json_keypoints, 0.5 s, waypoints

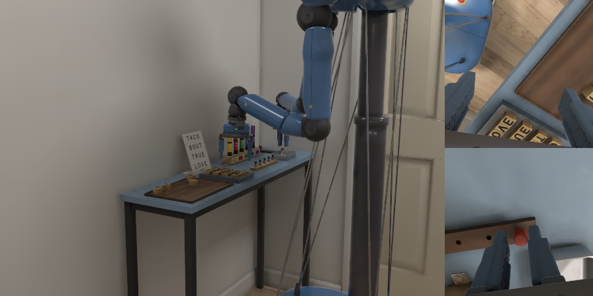R 284 -617 52, 0 0 -100, -96 28 0, 24. L 364 118 131, 5 -1 -100, 98 17 4, 94. Base. Camera -67 2035 531, 24 -95 -18, -97 -24 0
{"right": {"points": [284.3, -617.5, 172.2, 305.1, -623.3, 52.1, 262.9, -611.0, 52.3]}, "left": {"points": [358.7, 119.8, 250.5, 420.5, 127.7, 133.1, 308.3, 108.3, 128.2]}, "base": [0.0, 0.0, 0.000]}

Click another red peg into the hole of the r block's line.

{"right": {"points": [284.2, -616.7, 157.4, 305.0, -622.5, 37.3, 262.8, -610.1, 37.5]}, "left": {"points": [358.7, 119.9, 250.5, 420.4, 127.8, 133.1, 308.2, 108.4, 128.1]}, "base": [0.0, 0.1, 0.000]}
